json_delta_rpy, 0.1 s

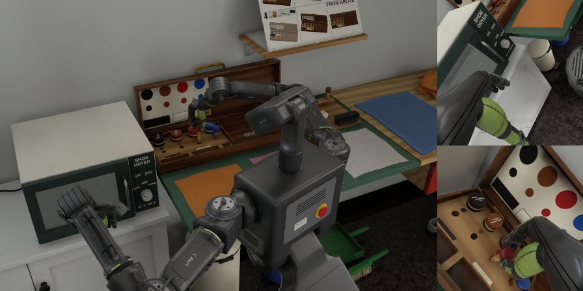R 553 -80 102, 0 0 -100, 100 8 0, 16, tips 15 30 124, 24 59 125, 6 61 126, -10 43 56, -22 42 51. L 236 473 122, -7 6 -100, -70 71 9, 96, tips 15 12 123, 21 -106 124, 4 -106 125, -13 -107 122, -28 -104 102. Base. Camera -673 814 1056, 64 -52 -57, -63 -78 0

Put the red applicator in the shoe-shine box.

{"right": {"position": {"x": 0.4, "y": 0.1, "z": -0.3}, "grip": 0.01}}
